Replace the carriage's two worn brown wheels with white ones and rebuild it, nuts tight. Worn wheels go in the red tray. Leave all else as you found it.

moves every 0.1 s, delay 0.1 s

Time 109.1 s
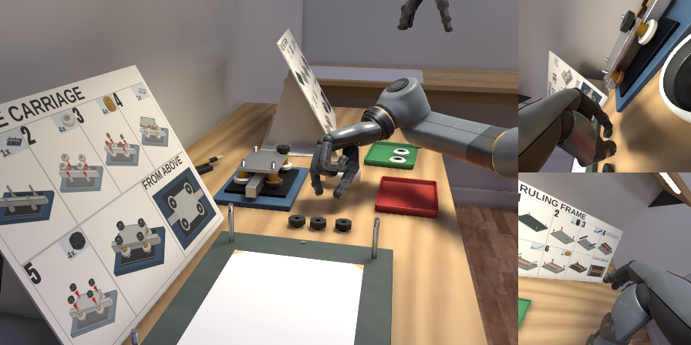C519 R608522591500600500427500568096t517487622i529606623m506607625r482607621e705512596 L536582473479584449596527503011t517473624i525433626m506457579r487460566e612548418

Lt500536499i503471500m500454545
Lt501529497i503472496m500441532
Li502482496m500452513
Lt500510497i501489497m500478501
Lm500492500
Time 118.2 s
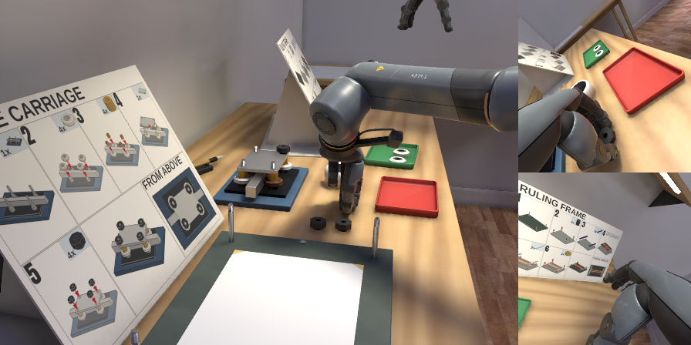C519 R608522591500600500427500568096t517487622i529606623m506607625r482607621e705512596 L545588473500600500475500403026t516475623i525432625m506433624r486458556e600523393

L500484500t500507500r500501505
L498472503500505499500m500494500r500501505
L495462508500512499500i500498500r500501506
L488461516500517500500r500501505
L481468527500519500500
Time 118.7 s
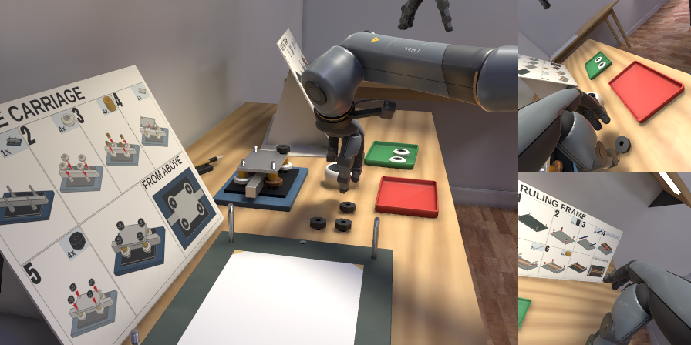C519 R608522591500600500427500568096t517487622i529606623m506607625r482607621e705512596 L543575475500600500464500407040t516482623i526425624m506425624r487460564e597520392

L476479535500519499500r500500502
L473489540500518500500
L472496541500518500500
L472498541500519500500
L473499541500518501500
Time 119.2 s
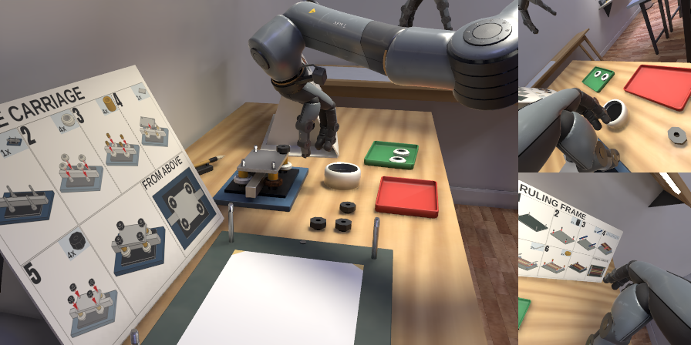C519 R608522591500600500427500568096t517487622i529606623m506607625r482607621e705512596 L528567497501600500430500428041t516482623i526425624m506425624r487460567e571519421

L474500539500517501500
L477501534500515501500
L482502526500512501500
L489503516500508501500
L495501507
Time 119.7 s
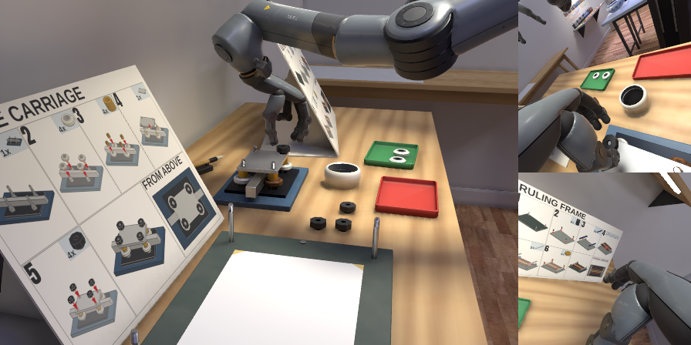C519 R608522592500600500427500568096t517487622i529606623m506607625r482607621e705512596 L518568513501600500415501448041t516482623i526425624m506425624r487460567e563515446

L499500501
hold
hold
L500508499500492500500
L499515498500485500500t501496500i500502500m500502500r500500499
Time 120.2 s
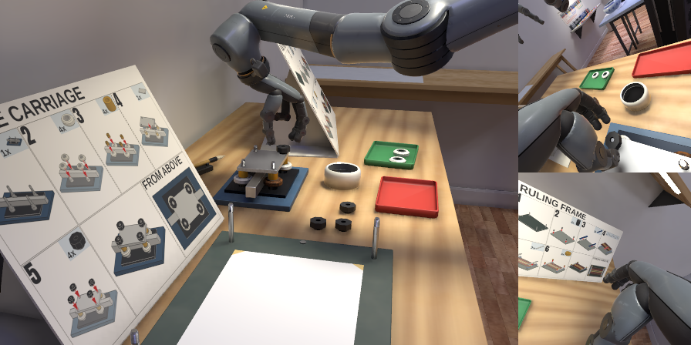C519 R608522591500600500427500568096t517487622i529606623m506607625r482607621e705512596 L518570514500600500417500445041t516482623i526425624m506425624r487460567e563515449

L499511498500488500500t500498500r500500501
Lt500498500i500501500m500501500r500500501
Lt501492499i500503499m500503499r500500498
Lt500499500i500500501m500500501r500500499
Lt500495500i500503500m500503500r500500499
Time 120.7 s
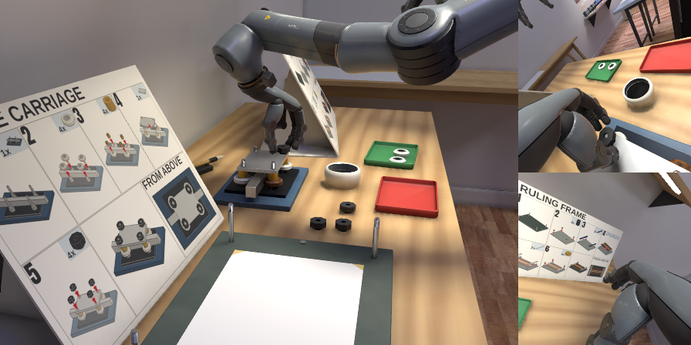C519 R608522591500600500427500568096t517487622i529606623m506607625r482607621e705512596 L517573514500600500423500436032t517476623i526427624m506427624r487460566e564517446

Lt500503501i500500501m500500501r500500501
Lt500497501i499506500m500506500
Lt500492500i499510500m500511500
Lt500494499i500503499m500503499
Lt501483495i499507498m500507497r500500498
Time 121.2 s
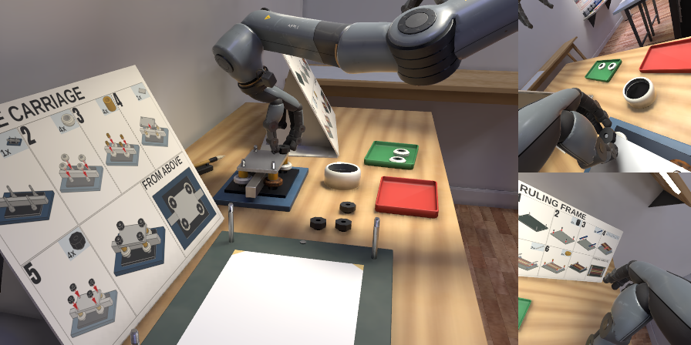C519 R608522591500600500427500568096t517487622i529606623m506607625r482607621e705512596 L517573514500600500423500436022t517472624i525434625m506434625r487460566e564517446

Lt503471489i499513495m500512494r500500497
Lt503473490
L501500501500488501500t502477492r500500497
L502500501500466501500i499512497r500500497
L502500500501451501500t503475490i499512496m500513495e519515450
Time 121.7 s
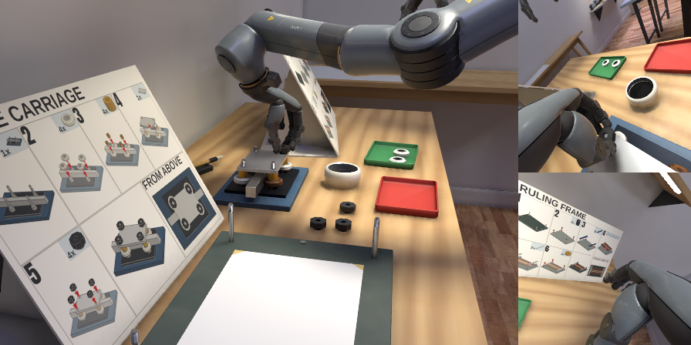C519 R608522591500600500427500568096t517487622i529606623m506607625r482607621e705512596 L517573514500600499433499426019t517470623i525435624m506434624r487460563e564518444

L502500500501446500500t504471488i499514496m500514494r500500497
L502500501501445500500t505468486i499515495m500516494
L502501502501446501500t505466485i499516495m500518493r500499497e526517470
L502500502501458501500
L501500502501480500500i499516494r500499498
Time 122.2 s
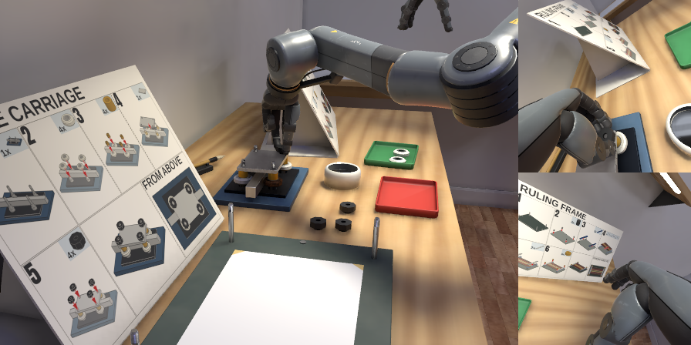C519 R608522591500600500427500568096t517487622i529606623m506607625r482607621e705512596 L518573514500600500530500405018t516469623i525436624m506434624r487459558e578528420

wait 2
Lt506466484m500517492r500499499
L500500500t503482494i499508498m500509497r500499500
L499499500500499500500t500500501i500501500m500501500r500500501
L498499500t500501500i500499500m500499500r500501501
Lt500501500i500499500m500498500r500501500
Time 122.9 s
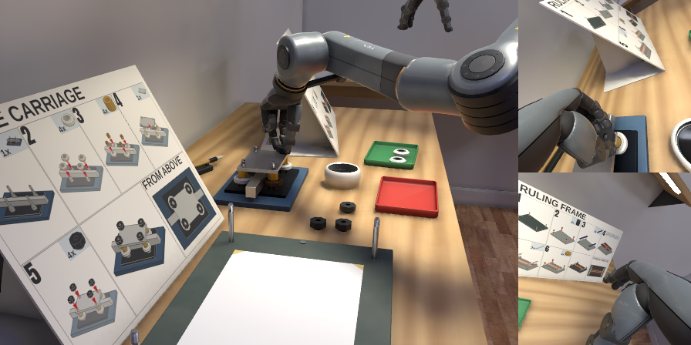C519 R608522591500600500427500568096t517487622i529606623m506607625r482607621e705512596 L518572514501600501535500407021t516472624i525435624m506433625r487458557e579528420

L499500499t500500499i500498500m500498500
Lt500501500i500497500m500497500
L499500499499510500500t500505500i501494500m500497500r500501503
L499500499499529500500t501506500i501494500m500498500r500501505
L500500497500531500500t501504500i500497500r500502506
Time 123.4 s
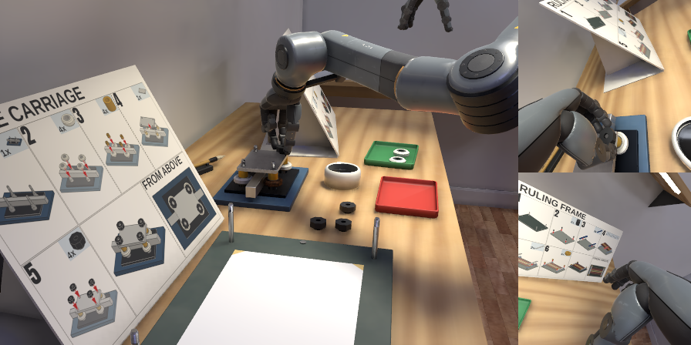C519 R608522591500600500427500568096t517487622i529606623m506607625r482607621e705512596 L517572514500600499524499403029t516476624i526430624m506430625r487459559e576525421

L501499492501516500500t501501500i500501500r500500506
L495499488t500499500
L481499487r500499503
L478500500499500500500
L489501525i499511499
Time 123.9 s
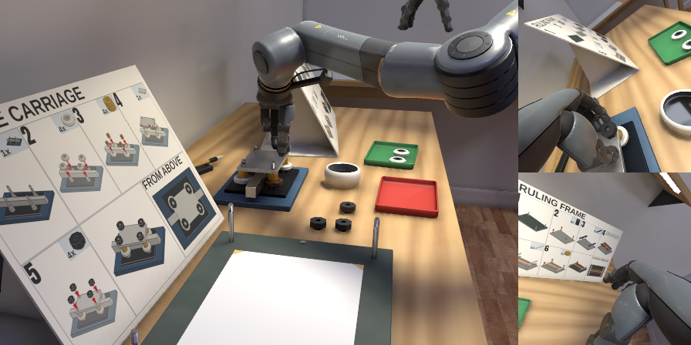C519 R608522592500600500427500568096t517487622i529606623m506607625r482607621e706512596 L515572511500600501501501400036t517478623i526421625m506428625r487460566e573523422

R498500499 L506501529i499508499
L518500512i500501500
L523499501
L526499505t504498500i500498500
L524499498t507493500
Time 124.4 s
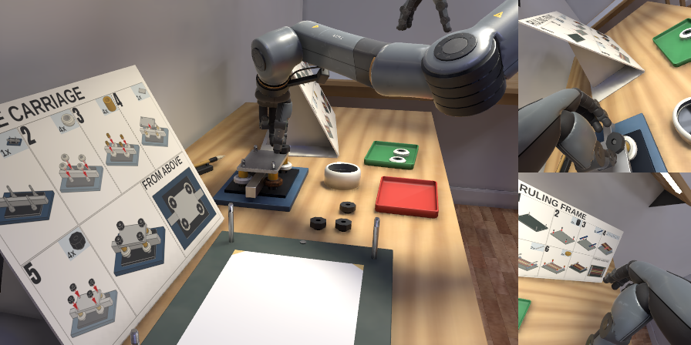C519 R607522591501600500427500568096t517487622i529606623m506607625r482607621e705512596 L516572517499600499502499400036t511483624i526431624m506429625r487459566e573524426

R502501503 L519500477t507489500
L504500471t503494500
L485500487t500499500
R498499498 L470500496t498501500
L463501493t498502500m500507499
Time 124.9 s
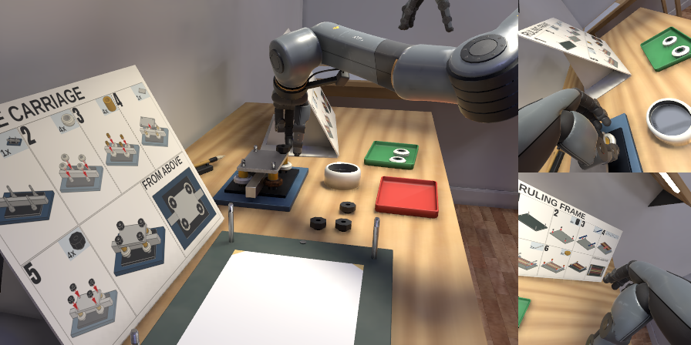C519 R609522591500600500427500568096t517487622i529606623m506607625r482607621e706512596 L520572511500600500501500400033t518476624i526430624m506422626r487459566e574523420

R497501499 L472501501m500509498
L488501523i499509500m500504499
L506500529i499507500m500500499
L518498513i500502500m500499500
R502500502 L523499502i500499500
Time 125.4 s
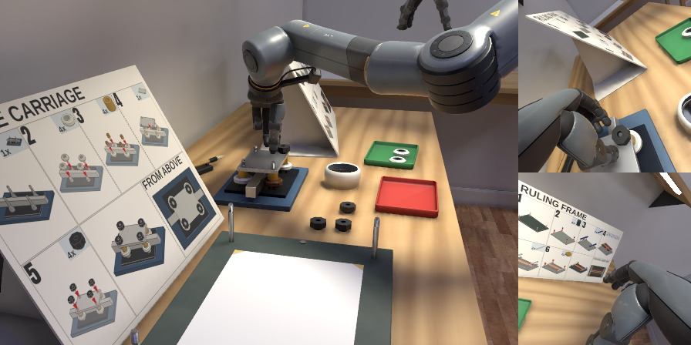C519 R607522591501600500427500568096t517487622i529606623m506607625r482607621e705512596 L513572517501600500501500400030t517477624i526430625m506431624r487459566e571523428

R502499500 L525500506t504497500
L524499499t506493499m500499500
R502500502 L519499477t506490499
L504500471t502495499
L484500487t499499500
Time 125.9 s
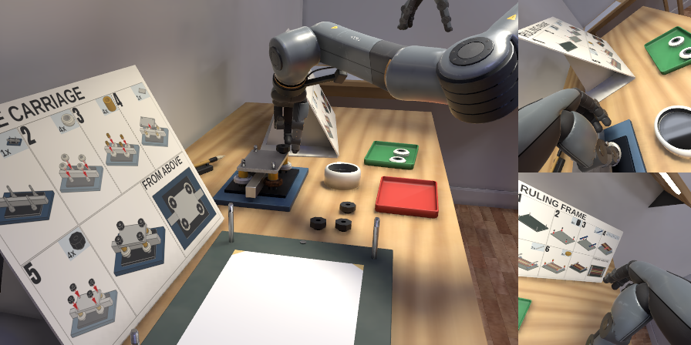C519 R608522592500600500427500568096t517487622i529606623m506607625r482607621e706512596 L524572512499600499502499400031t518476623i526429625m506429624r487459566e577524417

R498500498 L469500497t498501501m500503500
L462501492t499501500m500507499
L473502502m500509498
R498499498 L489501523i499509499m500503499
L506499529i499507499m500499500
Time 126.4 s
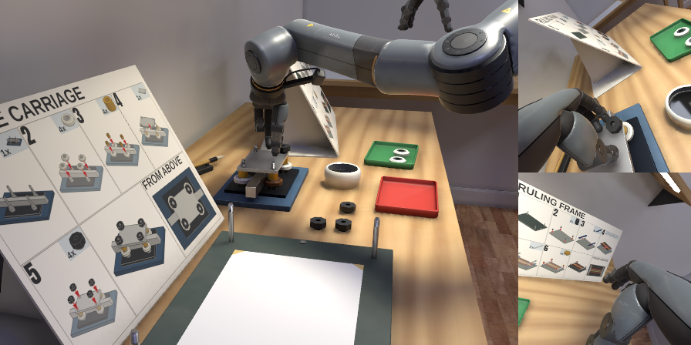C519 R608522592500600500427500568096t517487622i529606623m506607625r482607621e705512596 L512572513500600500501500400031t517477623i526427625m506430624r487459566e571523427

L518498512i500501499
R503500501 L523499502i500499500
L525500506
R502499500 L524500499t505493500
L519499477t505490500
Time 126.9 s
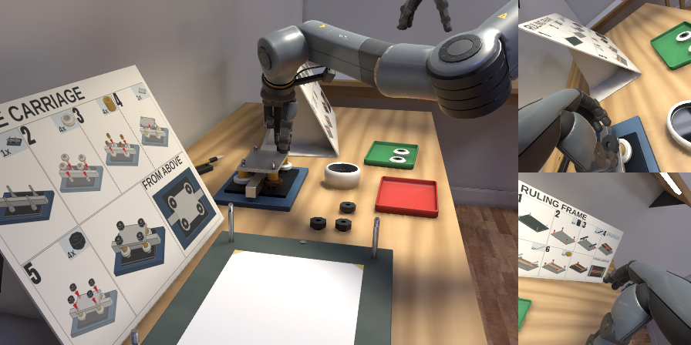C519 R607522591500600500426500568096t517487622i529606623m506607625r482607621e705512596 L519572517500600499502499400039t514485624i526429625m506429624r487459566e573524425

R501501502 L504500471
L484500487t500499500
R498500498 L469500496t499501500m500503500
L462501492m500507499
L472502501m500509498
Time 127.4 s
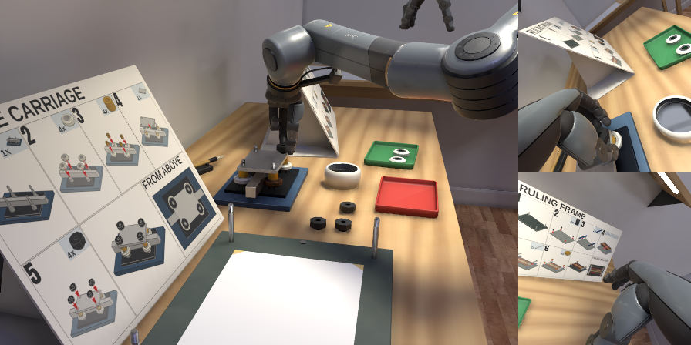C519 R608522592500600500427500568096t517487622i529606623m506607625r482607621e706512596 L517572511500600500501500400035t517476624i526424625m506425626r487459566e573523422

R499499498 L489501523i499509499m500503499
L507500529i499507499m500499500
L518498513i500502500
R502500502 L523499502i500499500
L525500506
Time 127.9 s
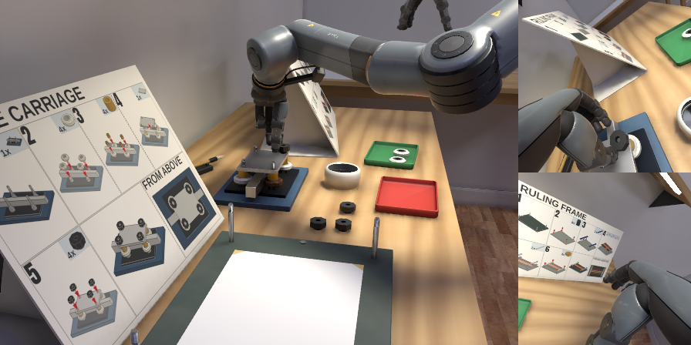C519 R607522591500600500427500568096t517487622i529606623m506607625r482607621e705512596 L516572517500600499502499400035t513481624i526430625m506429624r487459566e573524425

L524499499t505493500i500499500
L519499477t505490499
R501501502 L504500471t502495499
L484500487t500499500
R499499498 L469500496t499502500
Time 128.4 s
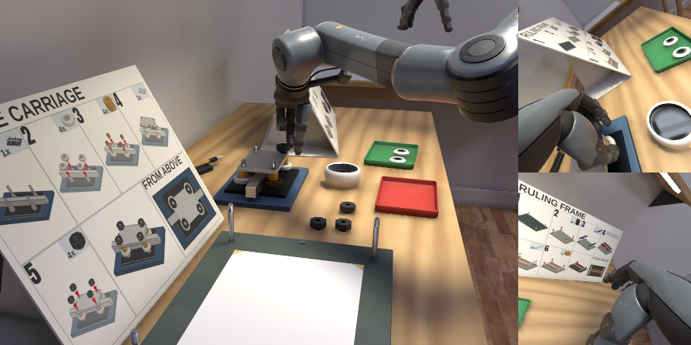C519 R608522592500600500427500568096t517487622i529606623m506607625r482607621e706512596 L523572510500600500501500400032t518475623i526429625m506425625r487459566e576524418

L462501492m500507499
L472501502m500509498
R498500498 L489501523i499509499m500504499
L507500529i499507499m500501500
L518498513i500502500m500499500
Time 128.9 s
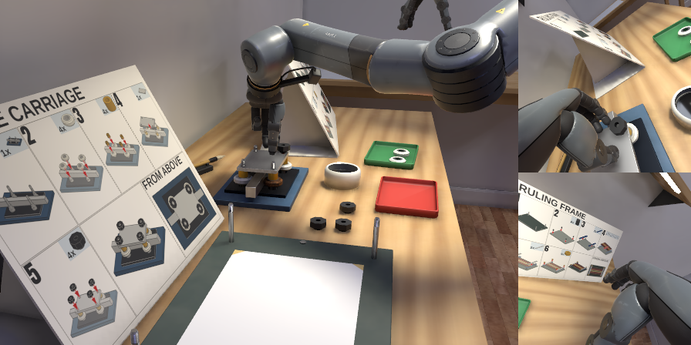C519 R607522591500600500427500568096t517487622i529606623m506607625r482607621e705512596 L512572514501600500501500400031t517477623i526428625m506431624r487459566e571523427

R502500502 L523499502i500499500
R502499500 L525500506t504496500m500499500
L523499499t505492500i500499500
R502500502 L518499477t505490499
L504500470t502495500
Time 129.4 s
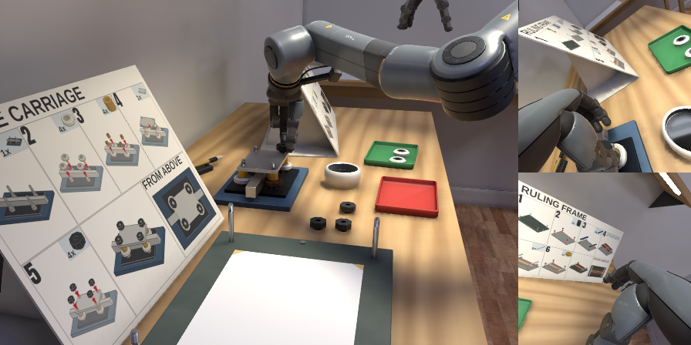C519 R607522591500600500427500568096t517487622i529606623m506607625r482607621e705512596 L522572517500600500502500400034t516480624i526429624m506430624r487459566e574525423

R500500499 L485500486t499500500
R498500498 L469500496
L462501493m500507499
L470502490m500509498
R498499497 L484501490i499509499
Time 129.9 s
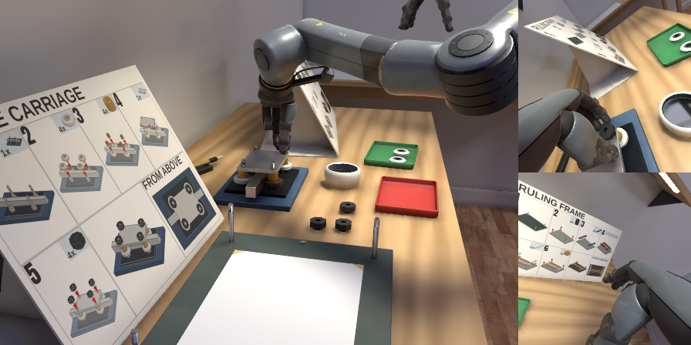C519 R608522592500600500427500568096t517487622i529606623m506607625r482607621e706512596 L513571510500600500501500400035t517477623i526421625m506429625r487459566e572522423

L496500493500499500500i499510499m500501500
Li499509499m500499500
R502500501 L502500500i499509499
R502500502 L502500502i499508499m500499500
L502500501500501500500
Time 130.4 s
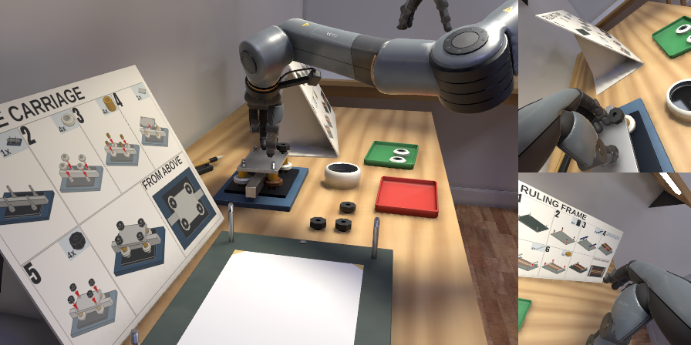C519 R607522591500600500427500568096t517487622i529606623m506607625r482607621e705512596 L510572508500600500503500400030t517477623i526430625m506430624r487459566e572522422

L503500505
L505500514i500503499
L512500518i500500499
L521501512i500496500
R503500501 L523501505i500496500
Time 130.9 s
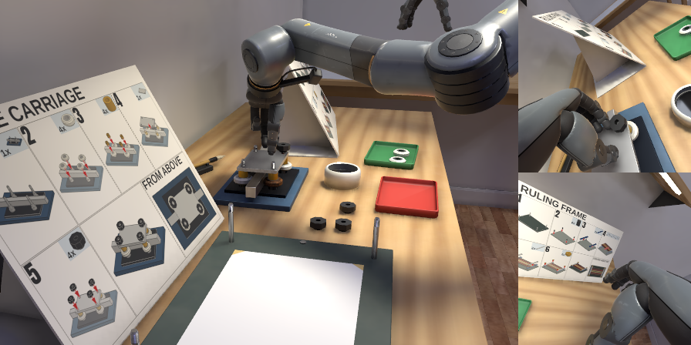C519 R607522591501600500427500568096t517487622i529606623m506607625r482607621e705512596 L512572512499600500503500400028t517477624i525435624m506430624r487459566e572523424

R503499499 Li500498500
R500499498 L502499498i500498501
hold
hold
hold
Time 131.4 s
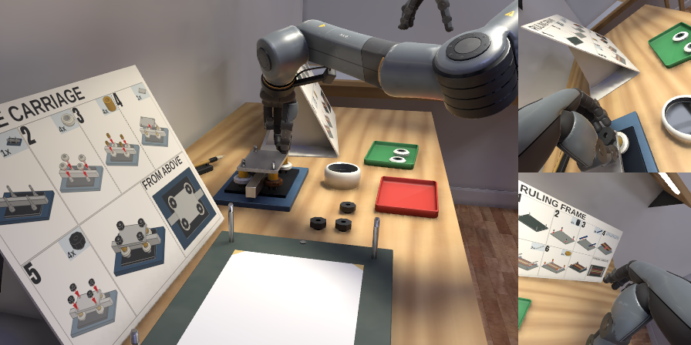C519 R608522591500600500427500568096t517487622i529606623m506607625r482607621e705512596 L517572513500600500502500400030t517477623i526430625m506430624r487459566e574524422

hold
L501499500
hold
L500500501
hold
